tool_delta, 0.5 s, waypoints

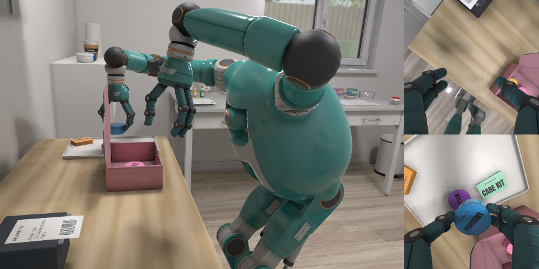R -290 295 1148, -1 100 0, 98 1 -19, 50, tips 0 -34 145, 12 31 146, -12 35 146. L -80 181 730, -21 96 -16, -74 -5 67, 81, tips 0 50 146, 12 -49 147, -12 -49 147. Base. Camera 402, 1 27 96, 100 -4 0

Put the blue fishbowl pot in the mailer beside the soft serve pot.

R432601494499500463485t500509498i500495499m500492499 L500500500500500500499t500501500i500499500m500499500 B500500500
